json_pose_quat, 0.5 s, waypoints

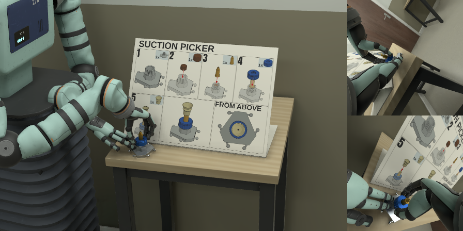R 404 0 43, 0 0 -100, 51 86 0, 31, tips 12 17 104, 19 60 105, 6 62 105. L 304 6 -15, 10 24 -97, -99 -2 -11, 26, tips 47 -87 63, 23 -121 81, 4 -129 85. Base. Camera 1040 -1273 827, -34 82 -45, 93 36 -5
{"right": {"position": [0.404, 0.000, 0.043], "rotation": [0.002, 0.262, 0.965, -0.001], "gripper": 0.031, "thumb": [0.012, 0.017, 0.104], "index": [0.019, 0.060, 0.105], "middle": [0.006, 0.062, 0.105]}, "left": {"position": [0.304, 0.006, -0.015], "rotation": [0.122, -0.711, 0.691, 0.046], "gripper": 0.026, "thumb": [0.047, -0.087, 0.063], "index": [0.023, -0.121, 0.081], "middle": [0.004, -0.129, 0.085]}, "base": [0.000, 0.000, 0.000]}

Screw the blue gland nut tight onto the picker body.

{"right": {"position": [0.406, -0.001, 0.043], "rotation": [0.000, -0.265, 0.964, 0.001], "gripper": 0.038, "thumb": [0.013, 0.016, 0.104], "index": [0.020, 0.063, 0.105], "middle": [0.006, 0.063, 0.105]}, "left": {"position": [0.301, 0.009, -0.032], "rotation": [0.093, -0.706, 0.696, 0.091], "gripper": 0.010, "index": [0.026, -0.093, 0.100], "middle": [0.008, -0.114, 0.099]}, "base": [0.000, 0.000, -0.001]}
